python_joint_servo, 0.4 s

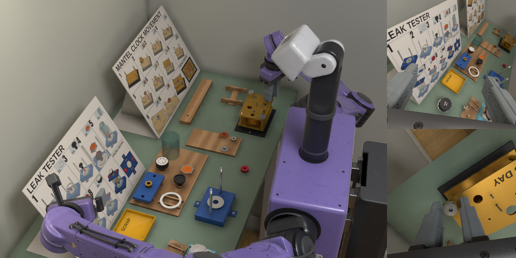R joints 135 136 65 106 12 135 131, 223 -639 81, 1 1 -100, 49 87 1, 27. L joints 146 50 29 91 22 -66 125, 563 193 343, 19 -85 -50, -94 -31 16, 94. Torso joints 785. Base. Camera 51 1129 1461, 19 -73 -66, -97 -24 0
right.servo_j([2.356, 2.369, 1.141, 1.843, 0.213, 2.360, 2.294])
right.gripper.move(0.027)
left.servo_j([2.541, 0.869, 0.506, 1.596, 0.392, -1.150, 2.173])
left.gripper.move(0.094)
torso.move(0.785)
base.move(0.000, 0.000, 0.000)

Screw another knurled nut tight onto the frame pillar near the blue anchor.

right.servo_j([2.158, 2.311, 1.190, 1.842, 0.476, 2.157, 1.472])
